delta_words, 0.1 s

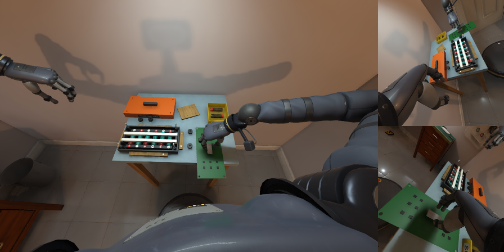R 95 511 254, 0 100 0, -100 0 0, 28, tips 15 25 125, 24 68 126, 7 68 126, -10 40 66, -21 39 60. L -475 329 354, 0 100 1, -95 0 -31, 38, tips 15 -21 124, 23 -73 126, 6 -73 125, -10 -40 66, -21 -39 60. Base. Head -14 55. Camera 562, 0 82 57, 100 0 0

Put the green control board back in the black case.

R down 4 tipaway 0 open 3t500497500i500503500m500503500r500500500l500500500 L away 1 open 1t500500500i500500500r500500500l500500499 B500500500
